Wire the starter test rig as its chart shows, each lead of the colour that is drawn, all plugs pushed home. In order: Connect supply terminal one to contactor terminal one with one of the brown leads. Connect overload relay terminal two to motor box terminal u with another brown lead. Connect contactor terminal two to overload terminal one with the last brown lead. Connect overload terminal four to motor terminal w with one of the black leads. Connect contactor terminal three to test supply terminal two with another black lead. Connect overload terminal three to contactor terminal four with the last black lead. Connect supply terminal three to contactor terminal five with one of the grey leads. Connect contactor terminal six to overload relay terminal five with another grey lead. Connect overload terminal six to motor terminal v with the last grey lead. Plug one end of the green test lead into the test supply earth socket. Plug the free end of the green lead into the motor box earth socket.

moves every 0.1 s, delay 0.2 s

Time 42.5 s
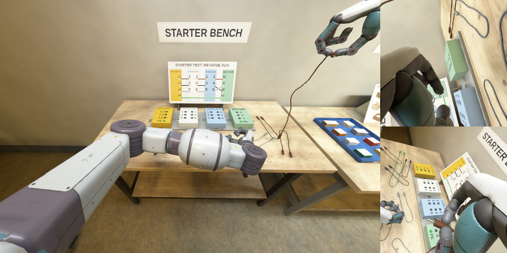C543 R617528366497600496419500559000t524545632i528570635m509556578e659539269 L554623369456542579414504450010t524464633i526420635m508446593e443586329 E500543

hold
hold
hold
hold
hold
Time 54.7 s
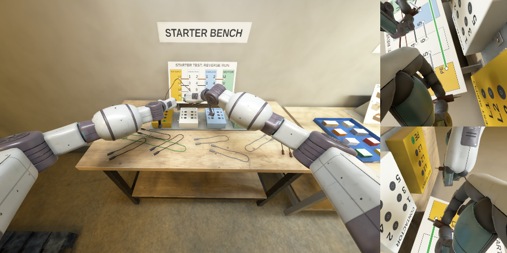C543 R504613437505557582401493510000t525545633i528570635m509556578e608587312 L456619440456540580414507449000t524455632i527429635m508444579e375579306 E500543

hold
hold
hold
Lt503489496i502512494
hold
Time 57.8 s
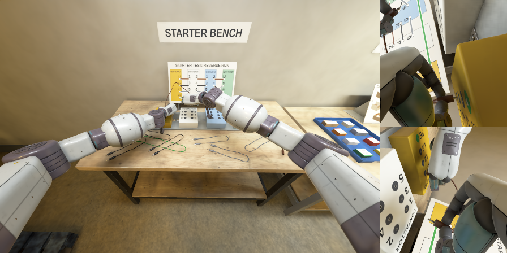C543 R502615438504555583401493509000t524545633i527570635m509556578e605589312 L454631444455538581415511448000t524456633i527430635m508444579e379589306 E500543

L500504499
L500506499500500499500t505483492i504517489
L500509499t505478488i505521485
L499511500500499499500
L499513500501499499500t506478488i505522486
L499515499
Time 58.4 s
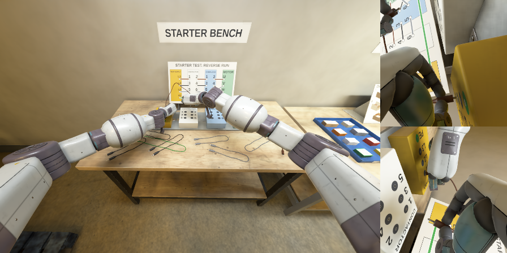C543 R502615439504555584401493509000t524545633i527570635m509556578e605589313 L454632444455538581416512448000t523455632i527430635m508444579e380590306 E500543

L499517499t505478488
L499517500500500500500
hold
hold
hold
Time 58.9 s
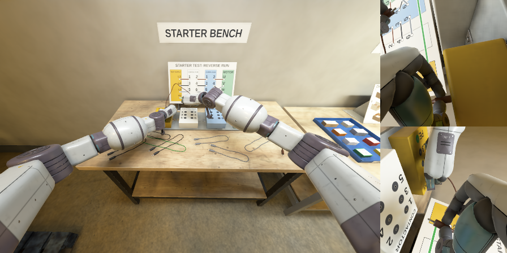C543 R502615439504555584401493509000t524545633i527570635m509556578e605589313 L454634444455538581416514447000t521454632i527430634m508444579e381593305 E500543

L499508500t508480489i504520488
L500504499500500500500t506486493i503515492
L500502499t502495498i501505498
L500501499501500501500t500501500i499500500
L500500499
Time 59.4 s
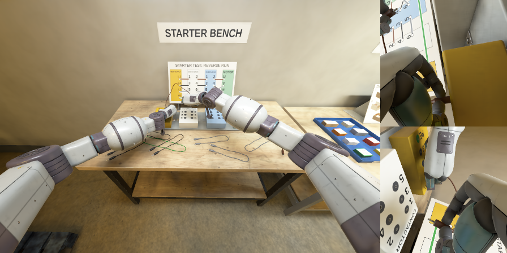C543 R502615438504555583401493509000t524545633i527570635m509556578e605589313 L454634444456538581416515447000t519454632i528430635m508444579e380593304 E500543

Rt501511495i502488493 Lt500500499i500500499
L500499500t500500499i500500499
L500498499t500502499i500498499
L502495497t502507501i499492500m500501504
R499501500500501500500 L503492494t504509501i499489500m500500507e496493501
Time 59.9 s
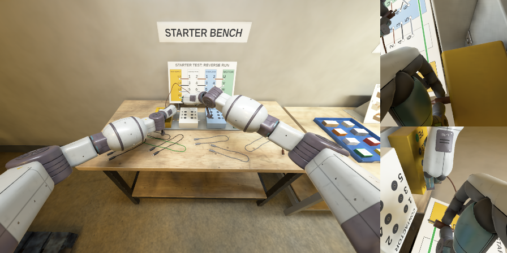C543 R502614438504555584401493509000t523545633i527570635m509556578e605589312 L454634443455537582416515447000t518457632i527428635m508444579e380593303 E500543

R496503501502505499500 L506485489499500500500t504505501i499494501m500500507
R492505503504511498500 L507479485t503501501m500500507
R490506504505515498500 L502477483496504500500m500501506
R489505505506518498500 L493481483494508500500t501500500m500501505
R488505506507519498500 L484485488493512500500
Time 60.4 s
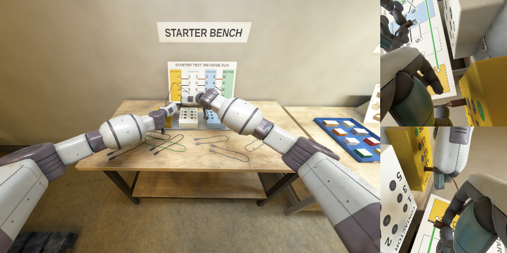C543 R500615439513552584402494518000t523545633i527570635m509556578e601594312 L457627438456538581416514448011t523464633i526419635m508445589e377589304 E500543

R487506506507519498500 L480495491492514500500
R489506507507519498500 L477499495491515500500m500500501
R490507507507517498500 L477498496491515500500
R493515508505513498500e466515497 L480498496492513499500
R496519509503508498500 L483498496493510499500
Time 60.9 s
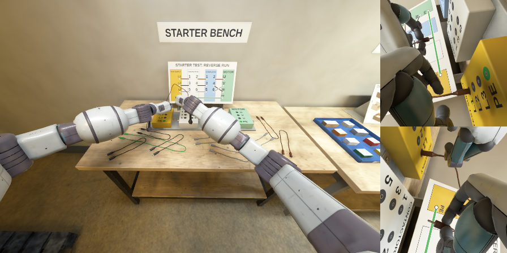C543 R496617443539543581412493546000t523545633i527570635m509556578e580611310 L450622433473547584406508466011t524464633i526419635m508446593e364574299 E500543

R499515507 L490499498495506499500
hold
hold
hold
hold
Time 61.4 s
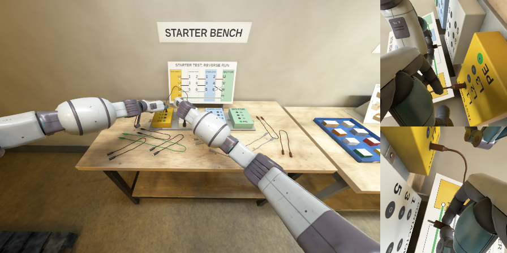C543 R495622446548539579416493554000t523545633i527570635m509556578e570615309 L444621431484554583403507477011t524464633i526419635m508446593e358558299 E500543

hold
hold
R500501500
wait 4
R499505498504500499500
R498511497508500497500
R498516495509500496500
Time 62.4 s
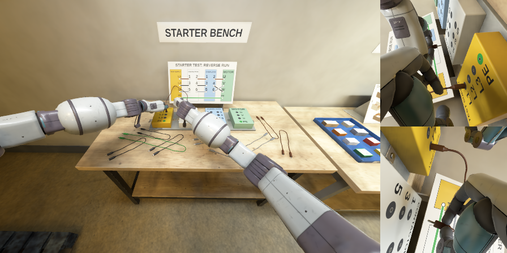C543 R495623446548539579416493554000t523545633i527570635m509556578e570615309 L444621431484554583403507477011t524464633i526419635m508446593e359558299 E500543

R498514496509500497500
R499511497506500498500 L499500500
R500511499
R500507500
R500509499
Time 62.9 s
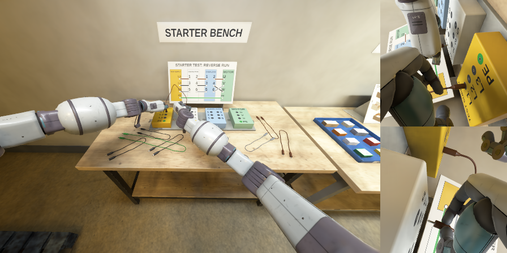C543 R494628444549527583416490553000t523545633i527570635m509556578e568622304 L444621431484554582403507477011t524464633i526419635m508446593e359558299 E500543

R498506498
R498503497
R497501495
R497502495
R498501497
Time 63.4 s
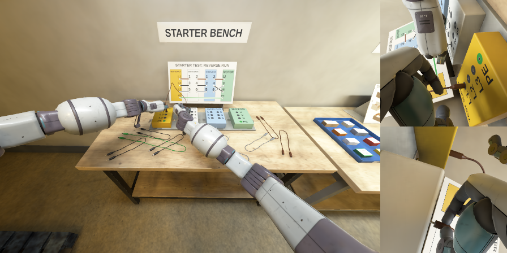C543 R494631444549526583416490553000t522545633i527570635m509556578e567623302 L444621431484554583403507477011t524464633i526419635m508446593e359558299 E500543

hold
hold
hold
hold
hold
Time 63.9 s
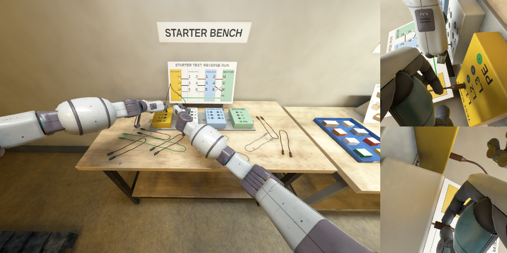C543 R493631442549526583416490553000t522545633i527570635m509556578e567624302 L444622431484554582403507477011t524464633i526419635m508446593e359558299 E500543

R499503499501501501500t504513493i503485491m500499501
R499506499t505521489i505479486
R499508499501501501500t505522488i504478485
R501510500501500502500t506523487i503477484
R501510500
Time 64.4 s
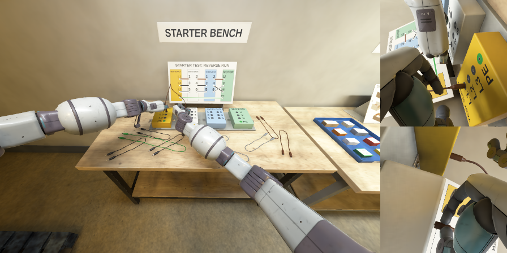C543 R493631442550526583416489554000t522545633i529570636m509555579e566625301 L444621431484554583403507477011t524464633i526419635m508446593e359558299 E500543

R501513500501501502500t507523487
R500515500
R500518500
R501516501 L500501502
hold
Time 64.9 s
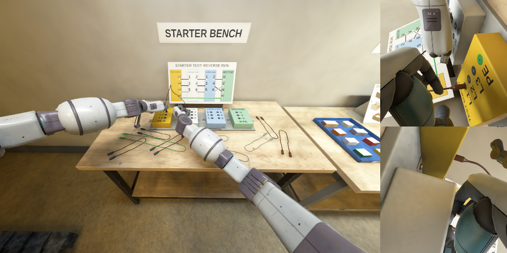C543 R493633443550525583417485554000t520546633i527570636m509555579e564627300 L444621432484554583403507477011t524464633i526419635m508446593e358558300 E500543

R501513500499500500500
hold
hold
hold
R501508500500500500500
R500504500t506517491i504482489
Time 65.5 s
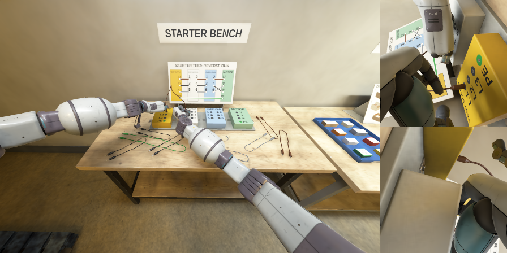C543 R493635443549526583417485554000t520547633i527570636m509555579e564627300 L444621431484554583403507477011t524464633i526419635m508446593e359558300 E500543

R500502500t502506497i501493497
R500500500t500499500i500501500
hold
R501500500t500499500i500501500
R500499500i500501500
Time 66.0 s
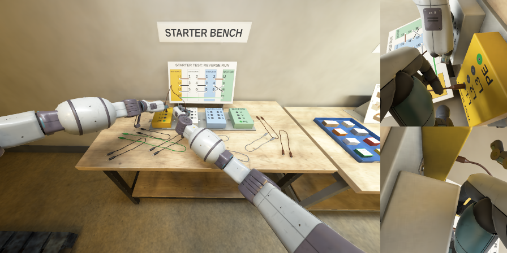C543 R493634442549526583417485554000t519545633i527571636m509555579e565627299 L444621431484554582403507477011t524464633i526419635m508446593e359558299 E500543

R500498499t500497500i499503500
R498496497t502492500i499507499m500499504e503498501
R497492494t503490500i499509499m500499508e504498501
R494483488t503494500i499506499m500499509e504498501
R494473484500501501500t503498501i500502500m500500508e504498501
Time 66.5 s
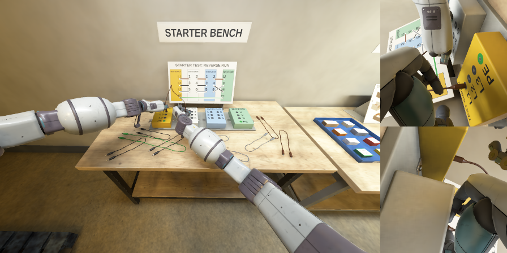C543 R493633441549526583417485554003t520541633i526575636m509555580e565627299 L444621431484554583403507477011t524464633i526419635m508446593e358558299 E500543

R503464484499505504500t502500500m500500505
R517460489499509508500m500500503
R531463495498512511500
R541472499498513513500m500500501
R549483500499514513500
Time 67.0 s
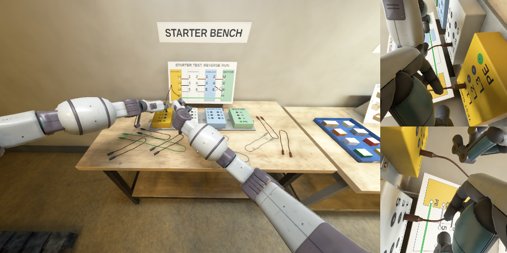C543 R496617434554530579423479560011t524536633i526581635m509554592e568626299 L444621431484554583403507477011t524464633i526419635m508446593e359558299 E500543

R553492500499514513500e511506491 L501501500
R555497500499514513500e512506491 L504497498
R556497501499514513500e511505492 L509492495501499500500
R555500500499515513500e508506491 L518486490501498501500
R555500499499515513500e508505492 L525482486501497501500
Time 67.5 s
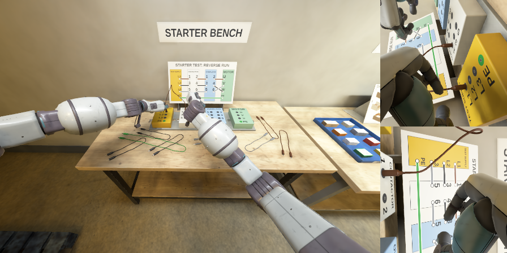C543 R521610433561546565446465576011t524536633i526581635m509554592e572628296 L445620431484554583403507477011t524464633i526419635m508446593e359558299 E500543

R556499500499514513500 L534478482501497501500e505500505
R557499500499514513500 L539483479501497501500e508504508
R557499500499514513500 L543488477501497501500e512509510
R556500500499514513500 L544495476501496500500e515514512
R556498501499514513500 L544497477502496500500
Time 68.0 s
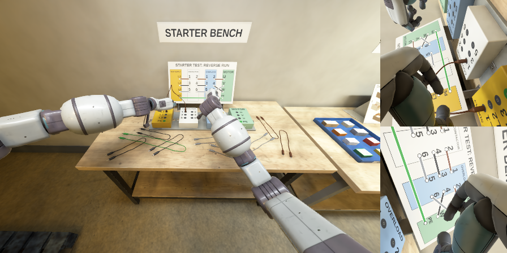C543 R550610432562561549475457587011t524536633i526581635m509554592e577630292 L460611422479552583404506472011t524464633i526419635m508446593e360559300 E500543

R556499500498514513500 L544501476502497501500
R556498500499514513500 L544500476502497501500
R557498500499514513500 L544499476501496501500e526513518
R557500500499514513500 L545500476501496501500e529512519
R557498500499514513500 L545500476502497501500e531512519
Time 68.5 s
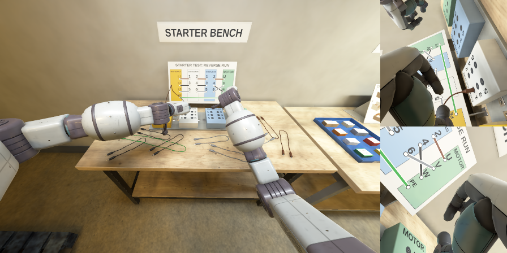C543 R578610431555576533507456590011t524536633i526581635m509554592e580629292 L482611410474550582406506467011t524464633i526419635m508446593e369567307 E500543

R557500500498514512500 L545501476502497501500e533514519
R557500500498514513500 L545501476501497501500e536514519
R557498500499514513500 L545499476501496501500e539513519
R557498499499513513500 L544500476501496501500e541513518
R555504499499513513500 L545502475501497501500e543514517
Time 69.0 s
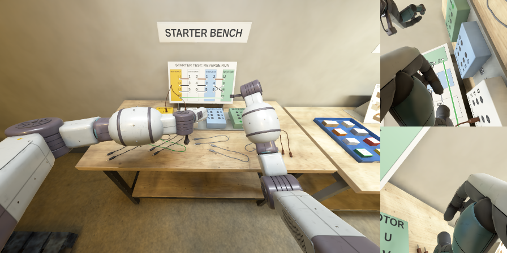C543 R607610430542589519538464585011t524536633i526581635m509554592e584625295 L505611398468548582408505462011t524464633i526419635m508446593e386573316 E500543

R553506499499514512500 L545501476502497501500e544513516
R545512500499513512500 L545500476502497500500e547512514
R537519500499512511500 L543502476501496501500e548513512
R529525500499511510500 L541505477501497501500e548513510
R523529500499510509500 L539508479501497501500e546513507
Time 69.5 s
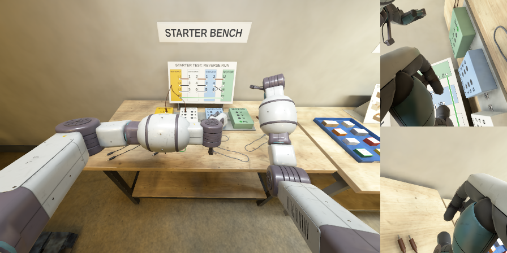C543 R632614429524597510563477574011t524536633i526581635m509554592e588618301 L527611385463546581410505456011t524464633i526419635m508446593e407580324 E500543

R518533500499510509500 L535513481501497501500e542514503
R515532500500509508500 L531513483502497500500e538513501
R514533500500509508500 L526517485
R514535499500509508500 L523519487501498501500
R514532500500509508500 L521519489501498501500
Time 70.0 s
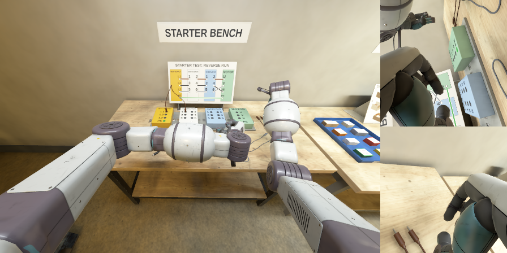C543 R642629429509599506578490562011t524536633i526581635m509554592e589615303 L544616375458544580413505452011t524464633i526419635m508446593e429586327 E500543

R513529500499507507500 L518518490501498500500
R508519499499505505500 L511514493500499500500
R503507499
hold
hold
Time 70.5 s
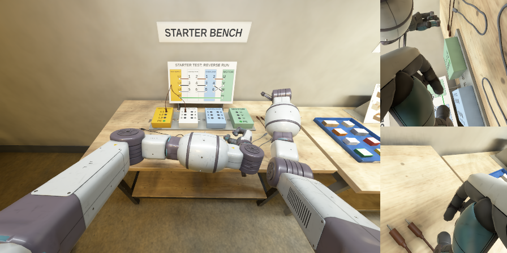C543 R647643428497600504586501551011t524536633i526581635m509554592e589612305 L553624370455542579414504449011t524464633i526419635m508446593e441593325 E500543

hold
R493507508500499499500
R487514516500498499500
R483518519
R486517515501499500500
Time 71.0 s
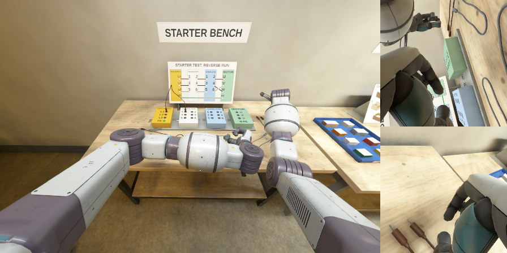C543 R645645430497600504585500552011t524536633i526581635m509554592e588612306 L553624371456542579414504449011t524464633i526419635m508446593e441593325 E500543

R491517508501499500500
R497515503
R500512500
R500509500
R500505500
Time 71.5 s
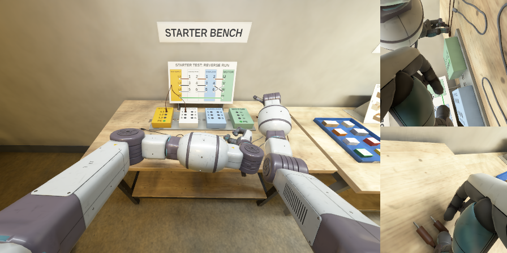C543 R641653435498600505584499554011t524536633i526581635m509554592e586610308 L553624371456542579414504449011t524464633i526419635m508446593e441593325 E500543

hold
hold
Rt500500501
hold
Rt500501501i500499501
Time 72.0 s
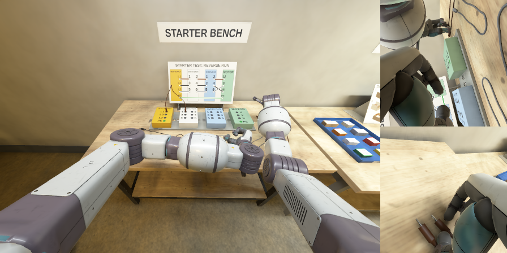C543 R641654436498600505584499554011t524536633i526581635m509554592e586610308 L553624371456542579414505449011t524464633i526419635m508446593e442593325 E500543

Rt500504500i500496500
Ri500495500
Ri500495500
R500503500t500502500i500496500
Rt500503500i500496500
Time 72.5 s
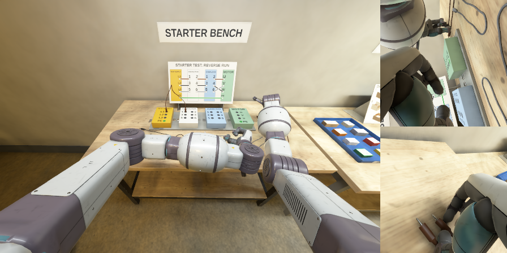C543 R641654436498600505584499554006t524539633i526576635m509554592e586610308 L553624371456542579414505449011t524464633i526419635m508446593e442593325 E500543

Ri500496500
Rt500504500i500496500
Rt501502499i500498499
Rt501506498i501495498m500500497
Rt502510496i502491496m500499496
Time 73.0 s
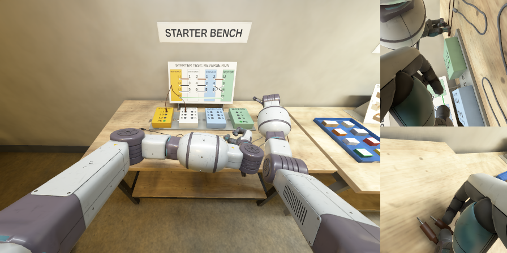C543 R641654436498600505584499554001t523541633i527571635m509554592e586610308 L553624371456542579414505449011t524464633i526419635m508446593e442593325 E500543

R500503500m500500496
Rm500500496
Rt502509497m500500496
Ri501492497m500500496
Ri501492496m500500496
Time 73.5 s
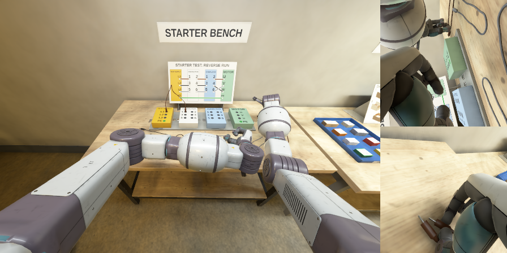C543 R641654436498600505584499553000t524543632i528569634m509554587e586610308 L553624371456542579414505449011t524464633i526419635m508446593e442593325 E500543

hold
Rt502509496i501491496m500500497
hold
Rm500501498
hold
Rm500502498
hold
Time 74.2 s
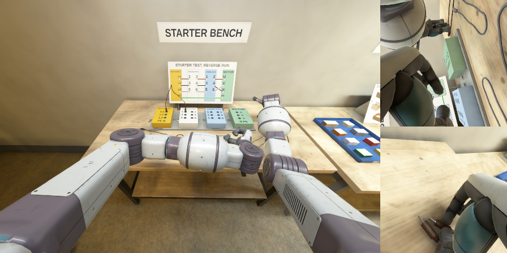C543 R641654436498600505584499553000t523543632i527569635m509554581e586610308 L553624371456542579414505449011t524464633i526419635m508446593e442593325 E500543

hold
R500495499
R500486499499499500500
R499473496500496500500
R498463491500492500500
R497455485500489500500
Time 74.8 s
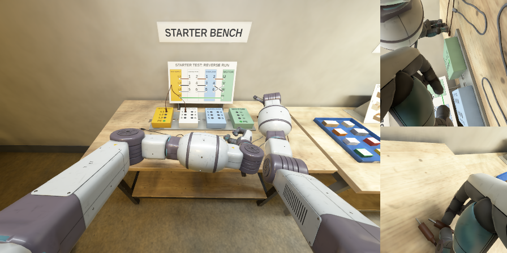C543 R641651435498600505584499554000t523543633i527569635m509556578e585610308 L553624371456542579414504449011t524464633i526419635m508446593e441593325 E500543

R497449482500486500500
R496447479500485501500
R494449475499484501500e516504489
R493452470499484501500
R492454465499484500500
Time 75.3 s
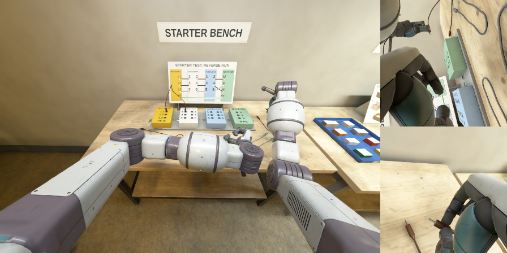C543 R639627427497600505570498571000t523543633i527569635m509556578e589614304 L553624371456542579414505449011t524464633i526419635m508446593e441593325 E500543

R492457461499484501500
R490459459499484501500
R491460458499484501500
R490461458499484501500
R491460458499484501500
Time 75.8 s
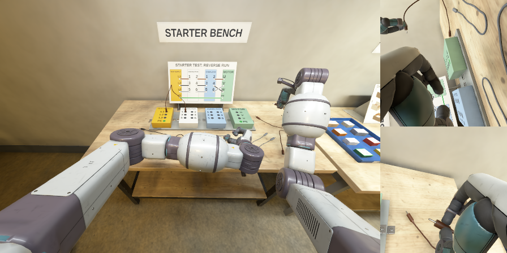C543 R634607411497600504551498586000t523543633i527569635m509556578e596618296 L553624371456542579414504449011t524464633i526419635m508446593e441593325 E500543

R490460459498485501500
R491460459498485501500
R489460459499484501500
R485461460499483501500e519488498
R478461464499483501500e534482491
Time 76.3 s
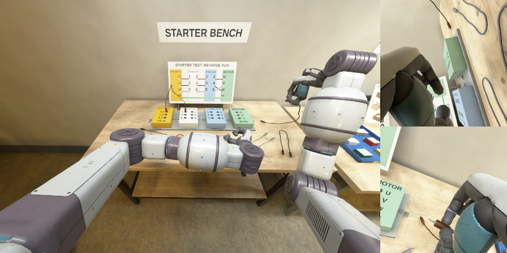C543 R628585388496600503524498597000t523543633i527569635m509556578e603617293 L553624371456542579414505449011t524464633i526419635m508446593e441593325 E500543

R468465473498483501500e544477487
R458470481498482501500e541475489
R450476490499483502500e532475494
R446478497499483502500e527472498 L502499501
R444481500499484502500e525470500 L513497498
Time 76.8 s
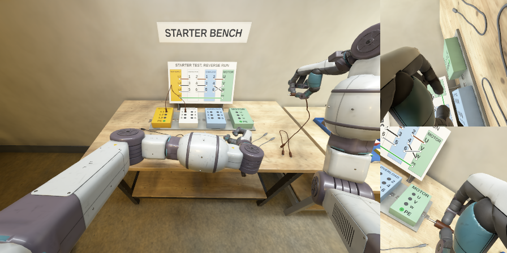C543 R615569375497600501497499600000t523543633i527569635m509556578e619609288 L553624371456542579414504449011t524464633i526419635m508446593e441593325 E500543

R444482501500484502500e524467502 L528495495e529497502
R448484500500486502500e522466502 L542494492e542498501
R455485500500487502500e520465503 L548495492e547509493
R465488500500490502500e516470501 L547500492e545520485
R474492500500492502500e512477500 L541508492
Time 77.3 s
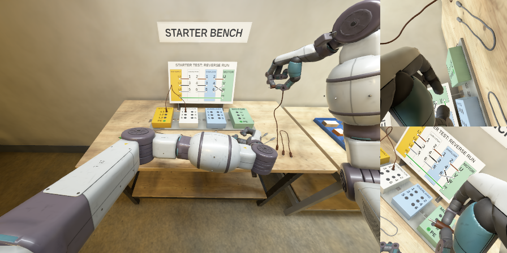C543 R588559374497600499470500596000t523543633i527569635m509556578e632593288 L562622369456542579414504449011t524464633i526419635m508446593e452592325 E500543

R479493500500494502500e510481499 L534513494
R481494501500495502500e508483500 L528517495
R482494501500495502500e502489504 L524521495e522518485
R484495501500496502500 L520519496e518525481
R489496500500497501500 L513513497e511519485
